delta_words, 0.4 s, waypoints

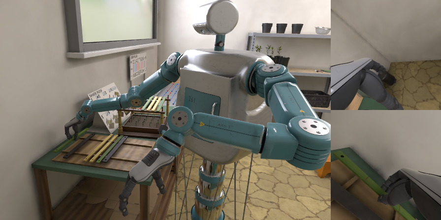R -527 599 1229, 0 100 0, -98 -1 20, 13, tips 15 33 126, 23 61 126, 4 61 126. L -44 404 487, 0 100 0, 80 0 60, 96, tips 15 12 123, 21 -106 124, 4 -106 125. Base. Camera 1456, 1 32 95, 100 -3 0

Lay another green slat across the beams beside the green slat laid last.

R right 99 up 110 away 5 ccw 1 close 13t501516496i499491497m500493497 L right 0
